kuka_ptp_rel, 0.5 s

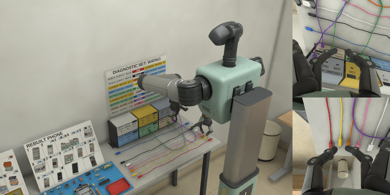R joints 62 39 -112 111 -61 -36 150, 330 -185 56, 2 -4 -100, 99 15 1, 18, tips 0 -19 145, 23 101 130, 0 17 146, -23 100 131. L joints 79 8 -105 91 -70 -21 93, 490 -29 175, 17 -4 -98, -19 98 -8, 19, tips 0 19 144, 23 -102 130, 0 -17 146, -23 -99 132. Torso joints 923. Base. Camera -779 1056 1299, 72 -48 -50, -57 -82 -3

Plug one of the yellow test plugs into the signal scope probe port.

R: PTP_REL {A1 -0.40, A2 -1.55, A3 -0.32, A4 -1.23, A5 0.25, A6 0.19, A7 3.50}
R: GRIP(18.6)
L: PTP_REL {A1 -2.25, A2 15.69, A3 -0.32, A4 14.71, A5 -2.00, A6 -4.29, A7 17.80}
L: GRIP(18.4)
L: SET_index({index_x 0.0, index_y -0.9, index_z -1.0})
L: SET_ring({ring_x 0.0, ring_y -0.9, ring_z -0.5})
SET_torso({t1 1.4})
